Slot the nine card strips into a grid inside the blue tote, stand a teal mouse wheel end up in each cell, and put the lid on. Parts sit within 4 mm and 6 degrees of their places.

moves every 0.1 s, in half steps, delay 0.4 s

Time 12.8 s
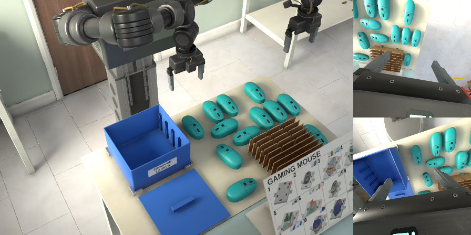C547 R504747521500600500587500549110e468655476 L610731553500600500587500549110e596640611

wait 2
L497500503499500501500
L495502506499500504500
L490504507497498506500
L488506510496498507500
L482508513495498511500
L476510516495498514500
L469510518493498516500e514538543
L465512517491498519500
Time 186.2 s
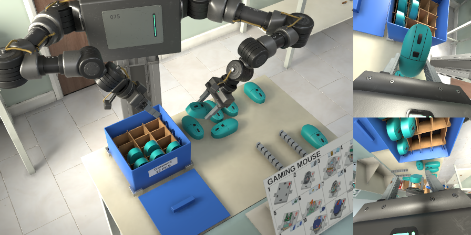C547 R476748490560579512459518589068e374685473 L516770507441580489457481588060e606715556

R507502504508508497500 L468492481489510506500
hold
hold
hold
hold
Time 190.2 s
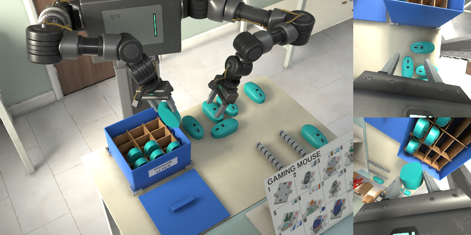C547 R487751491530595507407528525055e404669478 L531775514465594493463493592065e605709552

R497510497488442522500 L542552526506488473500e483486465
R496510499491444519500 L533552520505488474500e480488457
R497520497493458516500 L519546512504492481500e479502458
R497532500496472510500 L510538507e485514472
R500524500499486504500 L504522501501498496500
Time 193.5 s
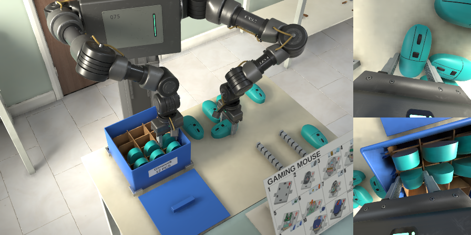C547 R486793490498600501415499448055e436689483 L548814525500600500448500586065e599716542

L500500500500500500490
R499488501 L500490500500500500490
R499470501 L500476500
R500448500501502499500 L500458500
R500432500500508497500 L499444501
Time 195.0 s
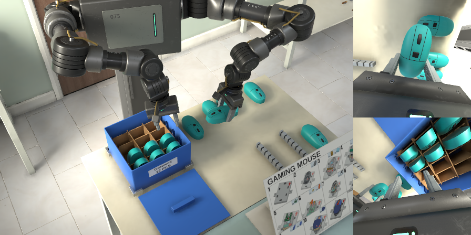C547 R487770490517598504402518494059e420680478 L541789521483598497456495590060e603702550

R486466503523552481500 L438468464491510524500e493498488
R483466503526550481500 L437470465491510524500e495500487
R482466502528550482500 L438468467492508523500e492506485
R482466502529548484500 L439468465491508522500e490508482
R482466505532548483500 L438468467489508523500e491508483
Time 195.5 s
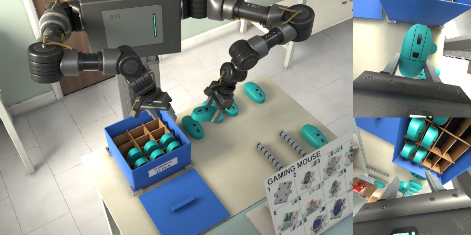C547 R485760491536593508414530542068e403682473 L525781513463593493465493594060e602701547

R482466505535546483500 L439468465489508523500
R482468505536546482500 L438468467489508523500
R480466503538544483500 L439466465489508523500
R487474505536538485500 L445470471489508520500
R500486506531532488500 L453474475489506517500
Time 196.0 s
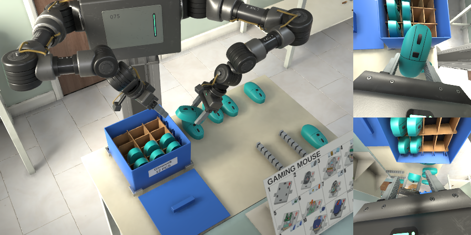C547 R481752491554583511446524581068e385687471 L510773504446583490474495596060e600702542

R507500507521522492500 L470482483493504513500
R507502504510510495500 L487490491
hold
hold
L499500501
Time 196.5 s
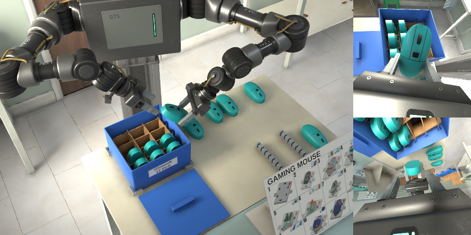C547 R478746492568572513479502598068e370694472 L496766496432572487481500598060e597705537

hold
hold
L501500501
hold
hold
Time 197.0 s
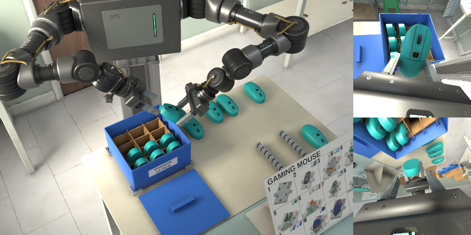C547 R479746493569571513481500598068e370697472 L495765495430571487481500598060e596705536

L499500501
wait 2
R516518504
R533536506501498499500
R544546509
R544542506
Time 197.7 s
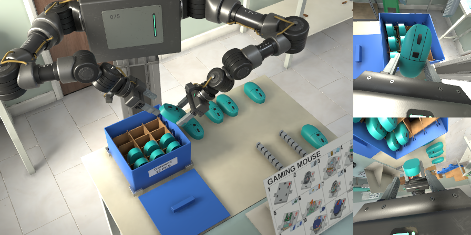C547 R479746493569571513481500598068e370697472 L495765496430571487481500598060e596706536

R530530506
R513514504500502500460
R501502501500502500460
R499500501500500500460e501494499
R500500500500500500460e501494499
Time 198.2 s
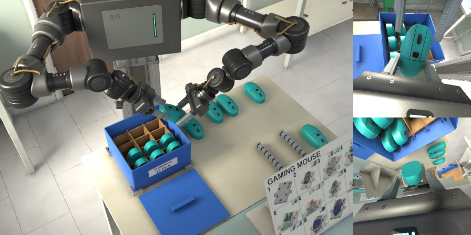C547 R486754494569571514480500598068e377703471 L495766496430571487481500598060e596706536

R500500500500500500490e499494499 L500500500500500500519
R500500500500500500490
R500498500500500500490
R500498500
R497496500 L504496501
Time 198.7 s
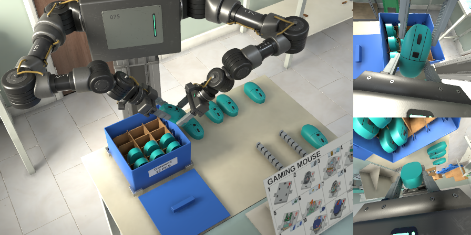C547 R488756494569571514481499598054e379704470 L495765496430571487482500598060e596706536

R483484498 L524482503
R470470494497498500500 L548468507500498500500
R463468493487488505500 L580468512510490495500
R462476494476476508500 L601482518521480492500e539470572
R467488491469468512500 L614502516529472489500e536474570
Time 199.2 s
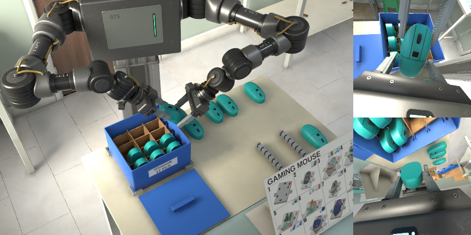C547 R488756494569571514481499598054e379703470 L495765496430571487481500598079e596705537

R470496488468464514500 L618520515532466486500
R471498490467462515500 L619528513533462485500
R471498490468460514500 L616528513533462485500
R470500491468460514500 L615528515532460483500
R469500490471458514500 L618528515531460485496
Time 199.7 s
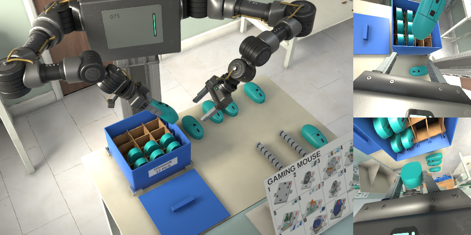C547 R479750492562577513464514592054e374695472 L518761499436576488466487593079e604699552

R469500490472458515500 L618528515529458484500
R469500490474456516500 L619526513528458482500e509492528
R470500491476456516500 L619526513525456482500e505492524
R469498490476456516500 L619526513525456482500
R469498490478454515500 L619528516523454481500
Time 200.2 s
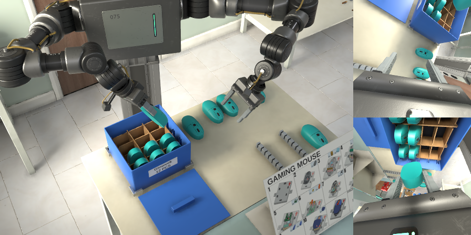C547 R471750489548587510432530567054e377685473 L548768503450586491435470570079e609699565

R469500490479454516500 L618528515521454481500
R469498490481454518500e517462514 L618528515521454481500
R470498491484452517500e520462514 L619528513519454480500e497490500
R470498491486452517500 L621526515516452480500e499486499
R469500490486452517500 L622522513514452480500
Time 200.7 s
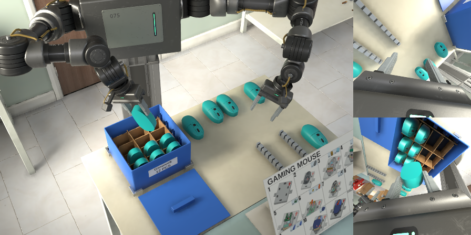C547 R464750487534594507410530532054e380676474 L575773506464593493413469537075e610698571

R469506490488452519500 L621526515514452480500
R471510490489450520500 L621528515512452478500
R477518492492452520500 L615538515509452478500
R481522494493454516500 L605548514508452480500
R487530496496466513500 L577560509506462481500
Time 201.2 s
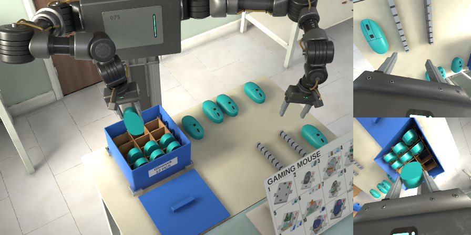C547 R456750484517598504402517489054e384668477 L604780510480598496402480494075e610698572

R491534497497480509500 L544562506505474486500
R494526500 L518542501503486491500
L506518500
hold
L499498501499500499500
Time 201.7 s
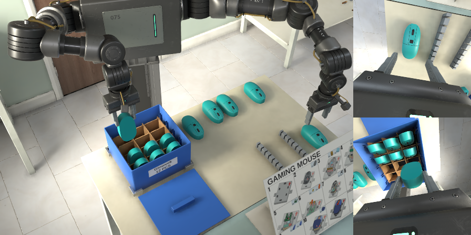C547 R451755482501600501413501450054e392666478 L631790514496600500411496455075e609701566

R500498500
L500500500
hold
R499512501 L499506501
R499534504e507520490 L496514502
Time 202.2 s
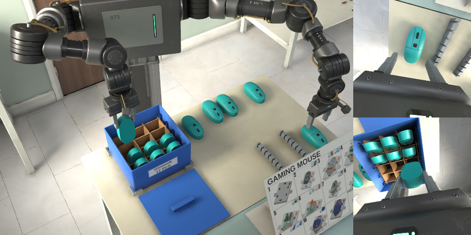C547 R450758483499600500415499448054e393668477 L633796514500600500414500450075e609704565

R497556506503500500500e511534486 L496526502500502500500
R497564503 L497536500
R499564501 L496542502
R500558500 L497540500
R500558500 L499536501
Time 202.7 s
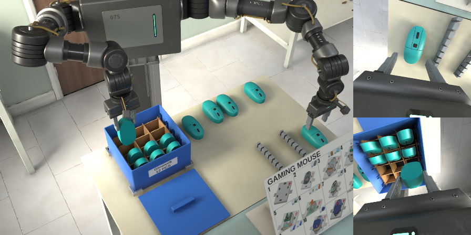C547 R450761483499600500415499448054e394670476 L633797514500600500414500450075e609704565

R501562499 L499536501
R503564497 L499532501
R500560497 L500526500
R499548499 L500520500
R499534501 L500518500
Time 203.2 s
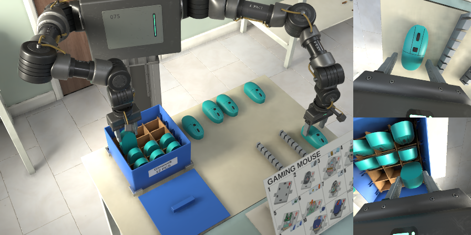C547 R450777483499600502415500448054e396681473 L632807514500600500413500450075e608708563

R500520500 L499514501
hold
hold
hold
hold
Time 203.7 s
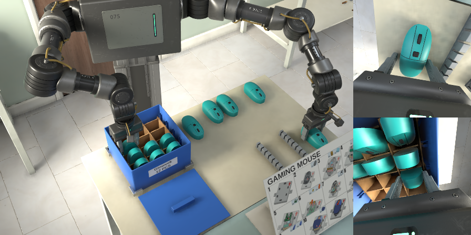C547 R450791482499600501415500448054e399692471 L632813514500600500413500450075e607712561

hold
R500498503 L500498500
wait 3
R500500500500500500510 L500498500500500500460
R500500500500500500504 L500498500500500500460
L500500500500500500460
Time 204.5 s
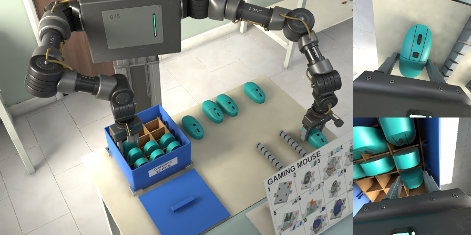C547 R450792483499600501415500448054e399693471 L632814514500600500413500450075e607712561

L500500500500500500460
L500500500500500500490
L500500500500500500490
R500492500 L499484501500500500490
R500478500 L500456500
R499456501e499458507 L496424499499506501500
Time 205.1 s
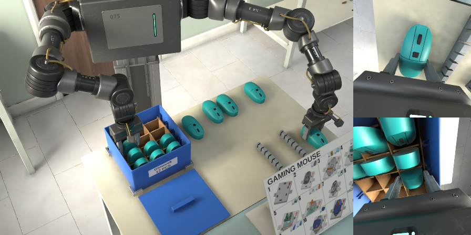C547 R450792483499600501415500448058e399693471 L632814514500600500413500450060e607712561

R497438503e496444510 L484404499499518507500
R499432501500510497500e479448508 L462402497498528511500
R503440500503526491500 L432418491496536516500
R503454500505540486500 L406442486495542517500e502474518
R504460498506546481500 L392462484494544519500e505480515
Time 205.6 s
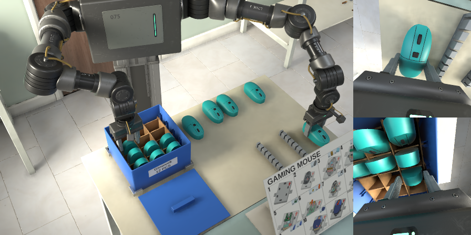C547 R451788483499600501415500448058e398689471 L632806514499600500413500451060e608708563

R507462501509548481500 L385474485491544519500e503488514
R513462504509548481500 L382478485489542517500
R516462507511546483510 L384480487489542517500
R519462506512546484500 L382480485488544519500
R520464508515546484500 L383478484485542519500
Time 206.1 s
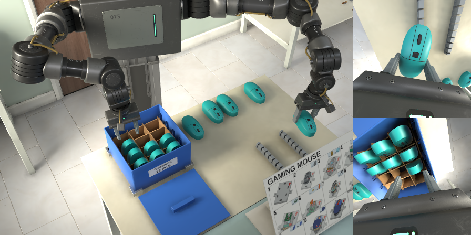C547 R451774483508600503405509470058e389681473 L615788512487599498403487481060e610700570

R524468509516546483500 L382476483484542517500
R524470509518544484500 L382478485482542516500
R529470510518544484500 L381478487482542516500e497494480
R530470512519544485500 L384478487481540518500e494494478
R532472513522544485500 L385476485479540516500e495496473
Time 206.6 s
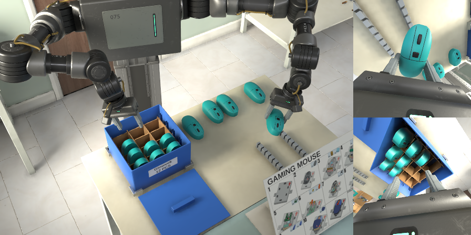C547 R455764484525597506404524512068e379681473 L586783508472596495405474519060e610700570

R530472512524544484500 L383478484478538518500e489500468
R530470512525542485500 L383478484476538516500
R530472512525540485500 L382478485475538515500
R530470512528540485500e486510500 L382474485475538515500
R530472512528540485500 L384476487474536516500
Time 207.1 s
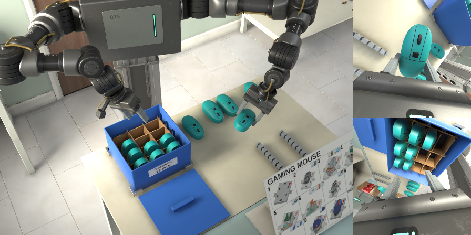C547 R463756487541591509420531552068e374683473 L557778504458590492422469555060e609699565

R530470512531538485500 L385476485472536515500
R532474513532538486500 L384476487471534514500
R536480512532536486500 L383476484469534515500e470504439
R533490509531532488500 L388478485469532515500e468506440
R526500508527526489500 L395478486471530514500
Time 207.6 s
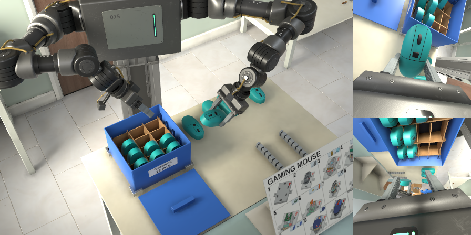C547 R470749490556582511449523583068e371686473 L528772500445583490449476582060e605699554

R517504505518518492500 L420482491478522509500
L457490496489510506500
hold
hold
hold
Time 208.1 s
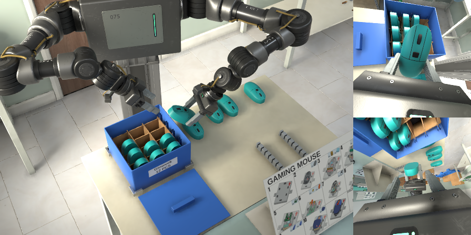C547 R478745492567573513476504597068e370693472 L503767497434574488474493596060e598701539

hold
hold
R499502499
L499500499
hold
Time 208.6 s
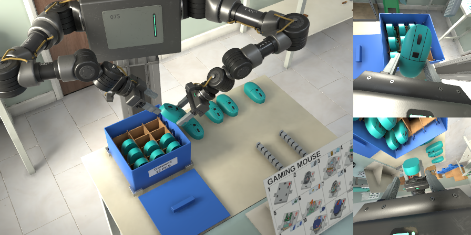C547 R479745493569571514481500598068e370694472 L495765496430571487481500598060e596702536

L500500500
R499500501
hold
B500500501
B496500510
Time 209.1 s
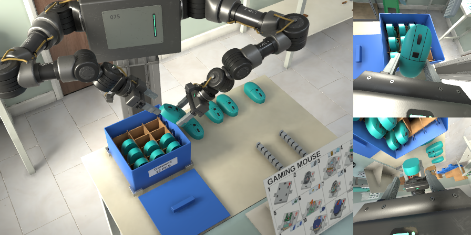C547 R479746493569571514481500598068e370695472 L495765495430571487481499598060e596702536

B488500527
B480499546
R505496510 L505496510 B474499558
B472498563
R502498504 B472499561
B476499554
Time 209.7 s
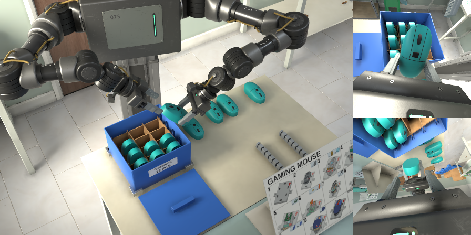C547 R482746495569571516478499598068e374695472 L497766498431571485478499598060e597702542

B482499538
B491500522
hold
R498502493 L500502494
R497502494
